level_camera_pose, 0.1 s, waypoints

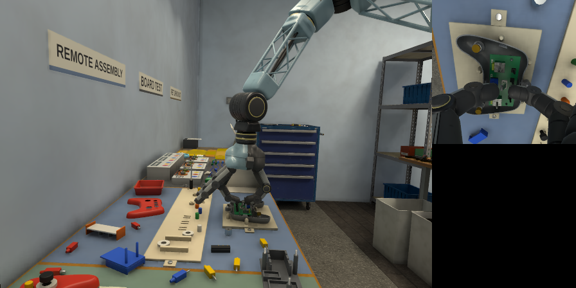R 83 261 799, -2 100 1, -100 -2 1, 12, tips 0 -19 158, 30 125 157, 0 16 160, -30 125 157. Camera 1103, 0 11 99, 100 -3 0
R521565450498600501400498501012t500500500i500500500m500500500r500500500

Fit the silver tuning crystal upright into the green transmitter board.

R521564450499600500400499501001t500506500m500494500
